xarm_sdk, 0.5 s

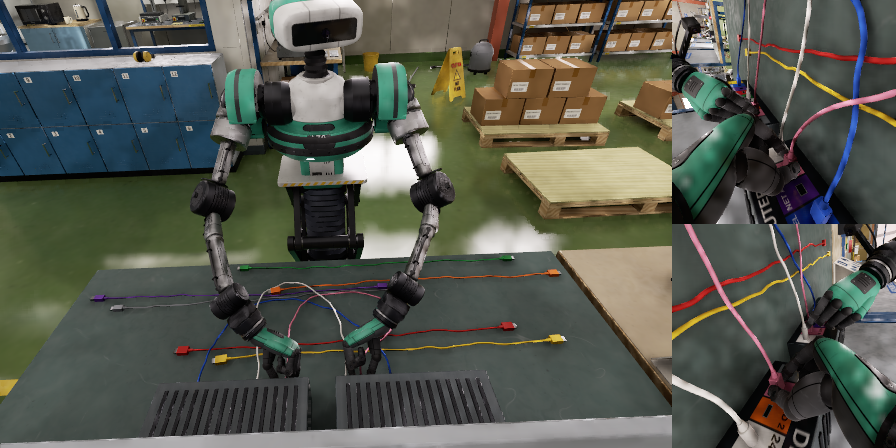R 640 -88 46, 63 2 -78, -15 98 -9, 0, tips 23 38 122, 16 61 126, 7 45 63, -10 43 56, -22 42 50. L 631 81 46, 72 -3 -69, 18 97 15, 1, tips 22 -37 123, 16 -60 125, 7 -45 63, -10 -43 56, -22 -42 51. Base. Camera 1079 38 795, -81 0 -59, 2 100 -3
right.set_servo_cartesian([640.1, -88.2, 46.4, -173.3, 38.4, -167.3])
right.set_gripper_position(1)
right.move_thumb(22.8, 37.7, 122.4)
right.move_index(16.2, 60.8, 125.6)
right.move_middle(6.7, 44.9, 62.8)
right.move_ring(-9.9, 42.9, 55.7)
right.move_little(-21.7, 42.3, 50.4)
left.set_servo_cartesian([631.4, 80.9, 45.7, 167.8, 44.7, 160.8])
left.set_gripper_position(7)
left.move_thumb(22.0, -36.8, 123.4)
left.move_index(15.7, -60.4, 125.4)
left.move_middle(6.9, -44.8, 62.8)
left.move_ring(-9.7, -43.1, 55.8)
left.move_little(-22.2, -42.4, 50.7)
base.move(0.0, 0.0, 0.0)

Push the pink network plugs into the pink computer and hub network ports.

right.set_servo_cartesian([643.2, -88.2, 44.2, -173.0, 39.1, -167.8])
right.set_gripper_position(23)
right.move_thumb(22.4, 35.5, 122.7)
right.move_index(16.4, 62.0, 125.8)
right.move_middle(6.6, 44.8, 62.9)
right.move_ring(-10.1, 42.2, 56.3)
right.move_little(-21.5, 41.9, 50.7)
left.set_servo_cartesian([631.5, 80.9, 46.3, 167.8, 44.6, 160.8])
left.set_gripper_position(29)
left.move_thumb(22.2, -35.6, 123.5)
left.move_index(16.0, -61.7, 125.6)
left.move_middle(6.9, -44.8, 62.9)
left.move_ring(-10.2, -42.6, 55.9)
left.move_little(-21.7, -42.0, 50.7)
base.move(0.3, -0.1, 0.0)
